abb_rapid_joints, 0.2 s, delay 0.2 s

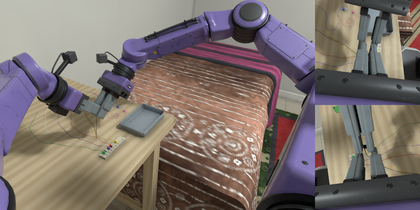R joints 118 13 46 73 16 -52 113, 598 54 110, 0 75 -66, 100 0 0, 16. L joints 106 38 74 79 122 72 -83, 598 72 135, 0 -70 -71, -100 0 0, 7. Torso joints 627. Camera 150 371 486, 50 -67 -54, -78 -62 5
T_ROB_R: MoveAbsJ [117.8,13.4,46.3,72.9,16.3,-52.3,113.1], vmax, fine, tool0;
T_ROB_R: g_MoveTo 16.1;
T_ROB_L: MoveAbsJ [105.7,38.0,73.6,78.6,122.5,71.6,-83.2], vmax, fine, tool0;
T_ROB_L: g_MoveTo 7.0;
Set_torso [626.9];

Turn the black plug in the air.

T_ROB_R: MoveAbsJ [119.6,11.1,44.8,72.0,15.7,-53.5,115.8], vmax, fine, tool0;
T_ROB_L: g_MoveTo 4.6;
